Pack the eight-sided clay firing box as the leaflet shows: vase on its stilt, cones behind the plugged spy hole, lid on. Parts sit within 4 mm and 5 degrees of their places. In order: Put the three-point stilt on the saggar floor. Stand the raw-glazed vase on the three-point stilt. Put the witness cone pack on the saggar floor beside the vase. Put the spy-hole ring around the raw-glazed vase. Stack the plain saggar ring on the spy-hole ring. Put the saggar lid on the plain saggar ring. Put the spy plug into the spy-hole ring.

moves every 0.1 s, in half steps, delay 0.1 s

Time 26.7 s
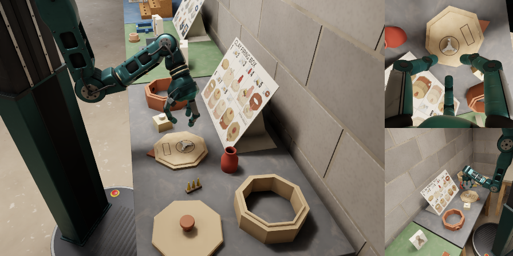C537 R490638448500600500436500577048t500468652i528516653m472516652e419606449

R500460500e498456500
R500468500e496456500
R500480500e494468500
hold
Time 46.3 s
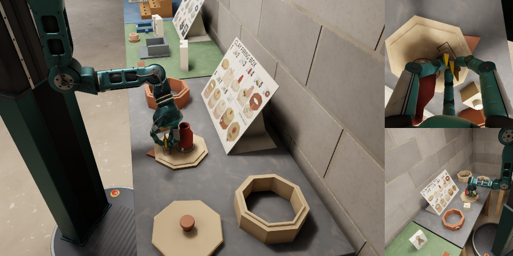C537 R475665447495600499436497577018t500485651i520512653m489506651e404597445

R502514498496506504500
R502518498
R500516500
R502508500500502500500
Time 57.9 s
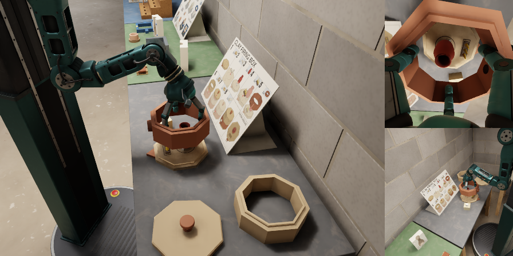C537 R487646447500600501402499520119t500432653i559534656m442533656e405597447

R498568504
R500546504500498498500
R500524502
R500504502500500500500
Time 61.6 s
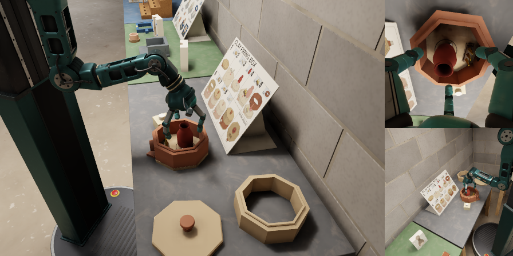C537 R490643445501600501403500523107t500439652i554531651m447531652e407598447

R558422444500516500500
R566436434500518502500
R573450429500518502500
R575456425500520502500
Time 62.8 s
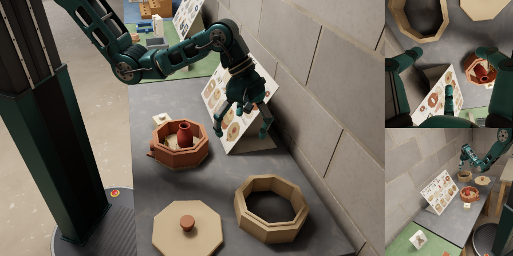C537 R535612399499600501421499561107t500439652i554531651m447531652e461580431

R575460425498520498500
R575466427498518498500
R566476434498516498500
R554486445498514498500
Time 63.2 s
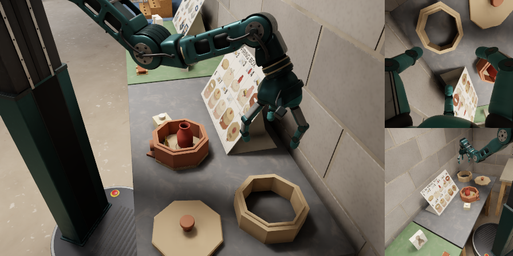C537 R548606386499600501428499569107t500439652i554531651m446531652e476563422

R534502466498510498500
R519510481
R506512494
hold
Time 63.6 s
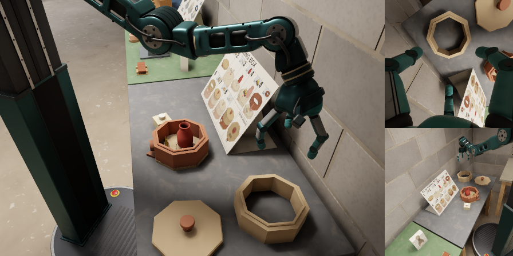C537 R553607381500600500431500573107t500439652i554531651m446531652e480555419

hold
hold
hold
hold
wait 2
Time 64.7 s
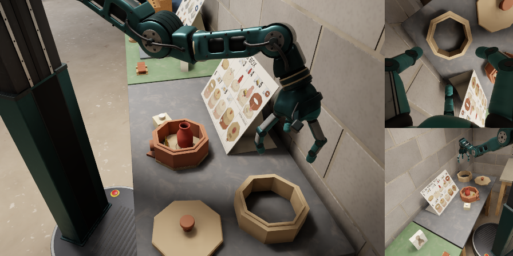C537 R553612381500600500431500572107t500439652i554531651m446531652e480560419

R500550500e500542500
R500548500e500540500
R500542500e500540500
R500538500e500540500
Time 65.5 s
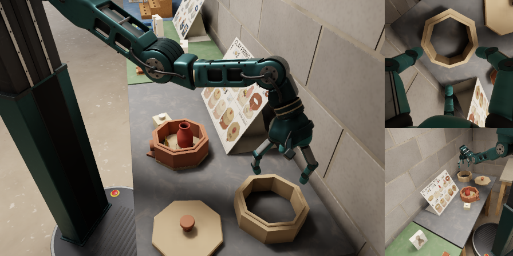C537 R553630381500600500431500572107t500439652i554531651m446531652e480577419

R500540500e500540500
R500540500e502540500
R500540500e502540500
R500538500e500540500
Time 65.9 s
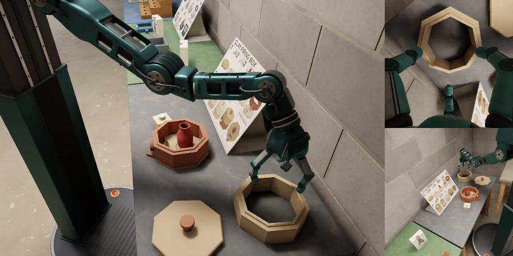C537 R553638381500600500431500573107t500439652i554531651m446531652e480585419

R500538500e500540500
R500540500e500540500
R500540500e500540500
R500540500e500540500
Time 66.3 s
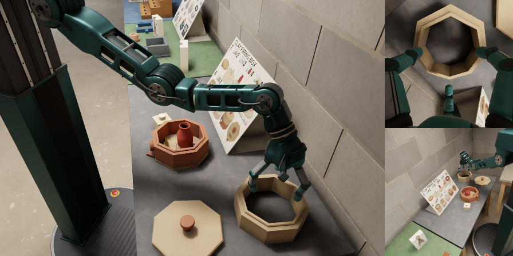C537 R553646381500600500431500572107t500439652i554531651m446531652e480593419

R500536500e500540500
R500528500e502538500
R500514500e502526500
R500504500
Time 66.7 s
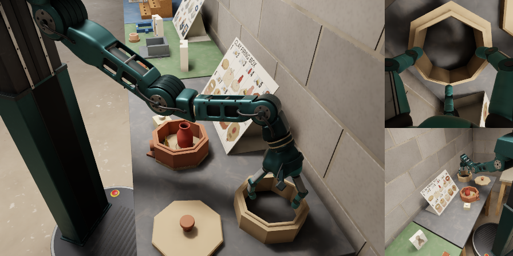C537 R553652381500600500431500573107t500439652i554531651m446531652e480601419

hold
hold
hold
R498516500500502500500t500504500i496498501m504498501
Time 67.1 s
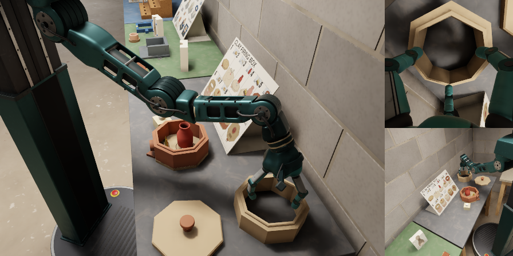C537 R553652381500600500431500572107t500439652i554531651m446531652e480601419

R496530498t500509500i494496501m506497501
R496544500500502502500t500510500
R500546498i495497500m505497500
R500540500i495497500m504497500
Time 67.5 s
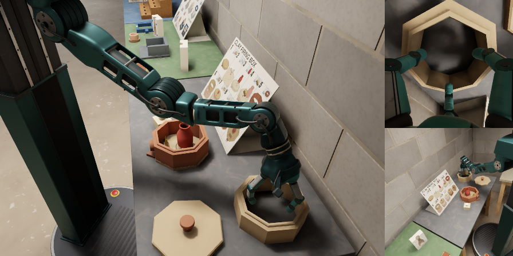C537 R552660381499600500432499573092t500448652i548528652m452528652e480601419

R500528500t500497500m504498500
R500514500t500501500i497498500m503498500
R500504500t500505500i494496500m506496500
R500500500t500502500i499499500m501499500
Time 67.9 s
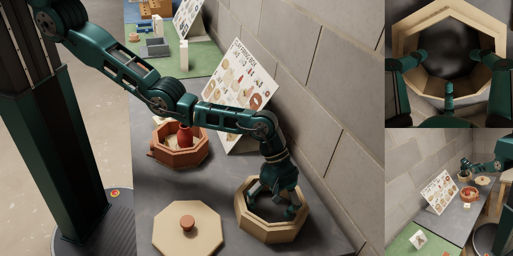C537 R552663381499600500432500573085t500449652i544525652m456525652e480601419

Rt500505499i493496499m507496499
R500502500t500497500i503502500m497502500
R502506500t500492500i508505500m492505500
R502512500500500498500t500485501i515508501m486508501
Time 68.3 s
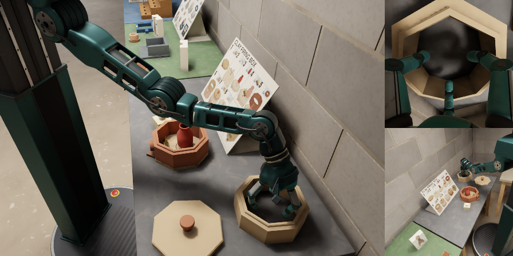C537 R553664381500600500432500573084t500449652i543525652m457525652e480601419

R500512500t500482500i516509500m484509500
R498512500t500482500i516509500m484509500
R500506500t500485499i515508499m487508499
R500508500t500485499i516509498m486508498
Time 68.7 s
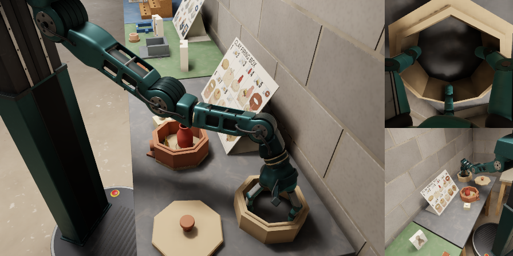C537 R553665381501600500432501573112t500434654i555531654m444532654e480601419

R500510500t500484498i517510497m485509497
Rt500482496i519511495m483510496
Rt500481495i520512494m482510495
Rt500479493i521512493m481511494
Rt500476492i523513491m480511493
Rt500475491i524514490m479512492
Rt500474491i526515489m478513491
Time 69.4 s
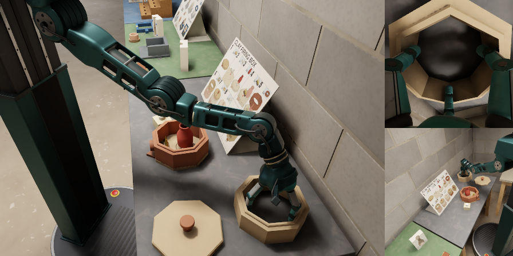C537 R552665381500600499431501573117t500433655i556533656m441534656e480601419

Rt500473490i528516488m477513490
Rt500471490i530517487m476514489
Rt500470489i532518485m475514488
R502506500i533519484m474515487
R502496500t500468488i535520483m473516487e498488500
R502482498t500467487i536521481m471517486e500472498
R502464498i538522480m470517485e502456498
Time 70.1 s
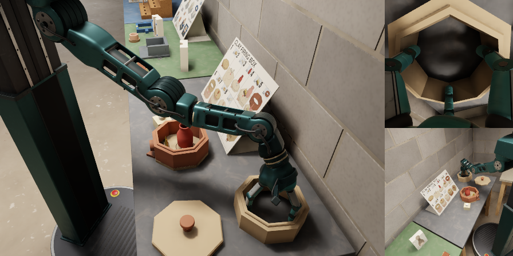C537 R552665381500600499431500573117t500433654i556533656m441534655e480599419

R502444498t500466486i540523478m469518484e502452498
R502426500t500466486i541524477m468519483e500454500
R498432502m467519482e500458500
R498442500t500465485m466520481e500456500
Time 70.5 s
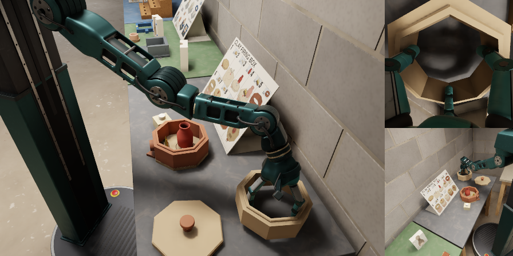C537 R553656381500600500432500573118t500432654i557533656m441534655e480590419

R500450500i542524477m465520481e500454500
R500448500m463521480e502454500
R500446500i542524476m462522479e502454500
R498446502i542524476m461522478e502456500
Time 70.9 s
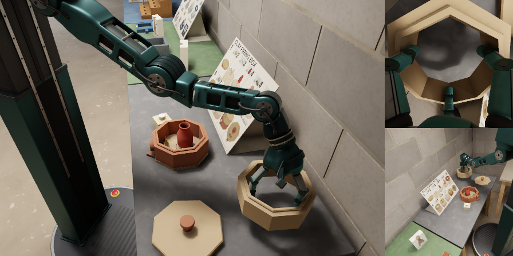C537 R553647381500600500432500573118t500432653i557533656m441534655e480581419

R498446502i543525476e500456500
R498446502m461523478e500456500
R500446500e500456500
R498450500i543525475m460523477e500458500
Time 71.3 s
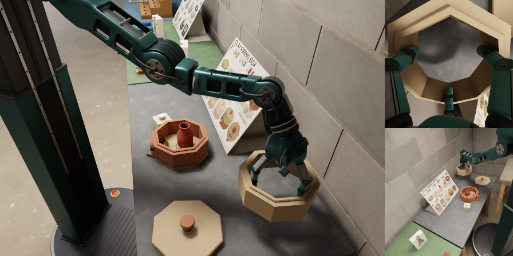C537 R553637381500600500432500573119t500432653i557533656m440535655e480572419

R498448500e500456500
R498448500e500454500
R498450502e502454500
R498448502e500456500
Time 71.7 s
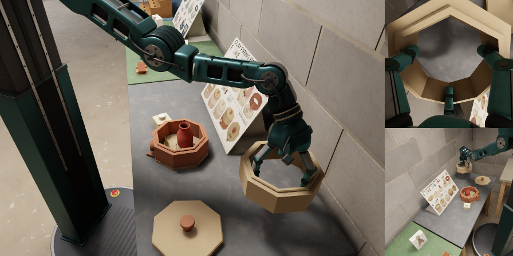C537 R553628380500600500432500573119t500432653i557533656m440535655e480563419

R498448502e500456500
R498446500m460523476e500456500
R498448500e500454500
R498454500e502454500
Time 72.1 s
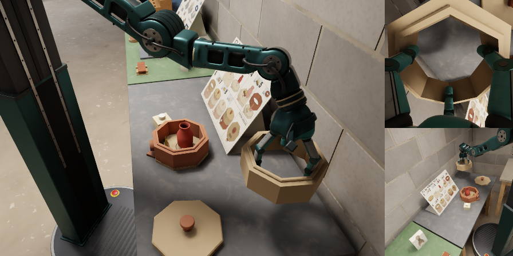C537 R553620381500600500432500573119t500432653i557533656m440535655e480554419

R498466502e502458500
R498478502e502476500
hold
hold
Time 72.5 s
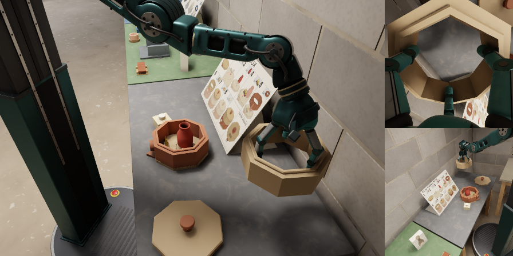C537 R553615381500600500432500573119t500432653i557533656m440535655e480548419

hold
hold
Ri544525474
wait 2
R491492507
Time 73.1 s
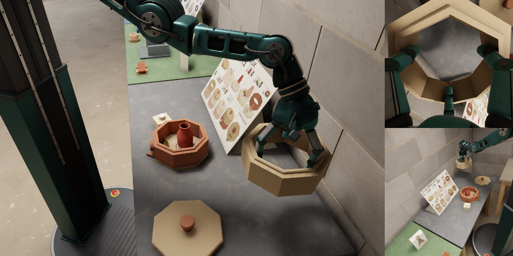C537 R553615381500600500432500573119t500432653i557533656m440535655e480548419

R481494517498498500500
R464500536
R447504551500498500500m460523475
R431508568500496500500
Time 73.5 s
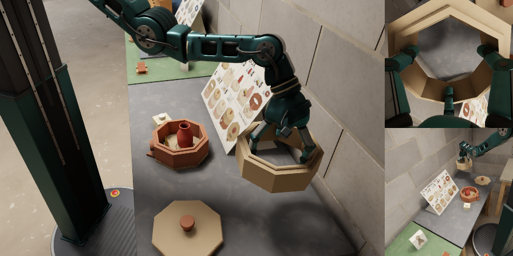C537 R547617387500600500431500573119t500432653i558533656m440535655e472561424

R423508575500496500500m459523475
R419510579500496500500
R421510577500496500500
R421512577500496500500
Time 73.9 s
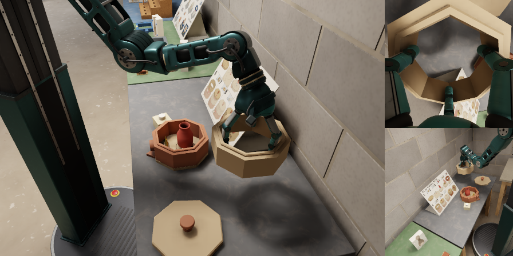C537 R529621404501600499429501570119t500432653i558533656m440535655e456577434

R421512577500496502500
R421512577500496502500
R423510577
R421512577500496500500
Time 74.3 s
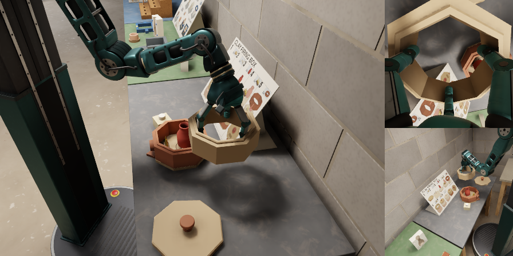C537 R515624418500600499428501569119t500432653i558533656m440535655e440586442

R421514577
R421514577500496502500
R421516575502496502500
R423522573502496502500
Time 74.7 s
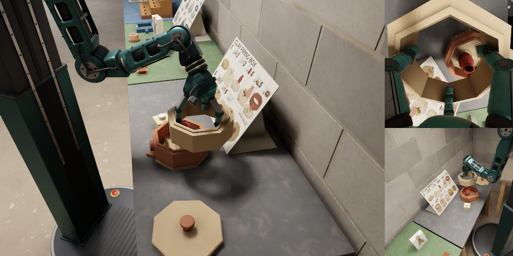C537 R499629434500600499426501567120t500432653i558533656m440535655e423590447

R425530571500496500500
R440538558500496500500
R455542543
R474538522
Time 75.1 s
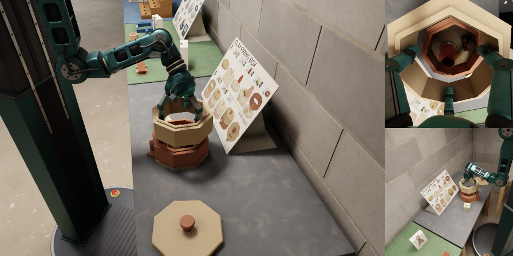C537 R487637446500600498424501565120t500432653i558533656m440535655e409590447

R489528511
R498510502500498500500
R498498500
R498492500
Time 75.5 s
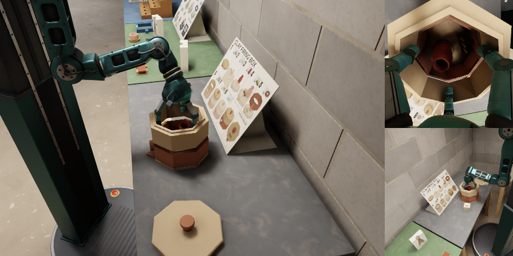C537 R486642447500600498424501565120t500432653i558533656m440535655e407590446

hold
hold
hold
hold
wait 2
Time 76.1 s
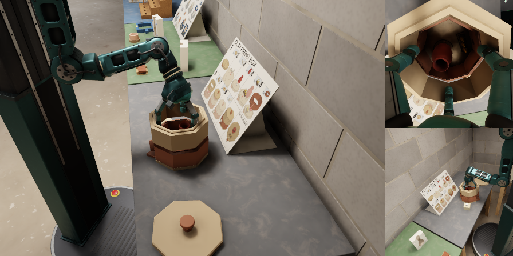C537 R486642447500600498424501565120t500432653i558533656m440535655e407590446

R502502502502502500500
R504510504
R504512502
R502510500
